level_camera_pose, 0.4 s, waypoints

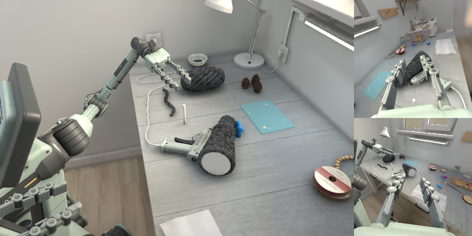R -211 384 252, 69 26 68, 67 14 -73, 43. L -6 481 782, 62 25 -74, -78 8 -62, 43. Camera 718, -2 64 77, 100 4 0
R447596313569526568567514427043 L498620445562525426422508438043

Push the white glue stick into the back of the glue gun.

R461595328556548568569519430043 L494650469546547425414504450043
